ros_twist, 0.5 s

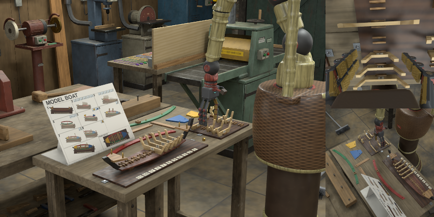R 467 23 57, 0 0 -100, 1 -100 0, 102. Camera -837 1945 828, 62 -73 -29, -77 -64 0

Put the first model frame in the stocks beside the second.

twist: {linear: {x: -0.001, y: 0.000, z: 0.000}, angular: {x: 0.00, y: 0.00, z: 0.00}}
gripper: {position: 0.077}
